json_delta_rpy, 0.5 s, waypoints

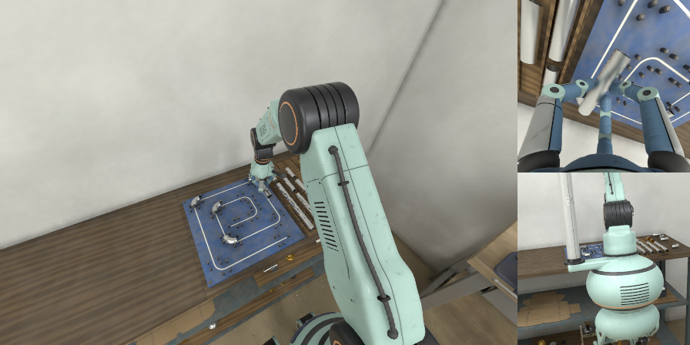R 540 -93 883, 4 -1 -100, 0 100 -1, 22, tips 0 -24 146, 11 11 143, -13 11 143. Base. Camera 45 173 1528, 63 -32 -71, -45 -89 0

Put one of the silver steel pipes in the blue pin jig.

{"arm": {"position": {"x": -49.0, "y": 186.2, "z": -9.9}, "rotation": {"roll": 0.4, "pitch": -1.2, "yaw": 0.3}, "grip": 0.05, "thumb": {"thumb_x": 0.0, "thumb_y": 11.7, "thumb_z": -4.5}, "index": {"index_x": -4.2, "index_y": -7.1, "index_z": -3.1}, "middle": {"middle_x": 4.1, "middle_y": -6.7, "middle_z": -2.9}}}
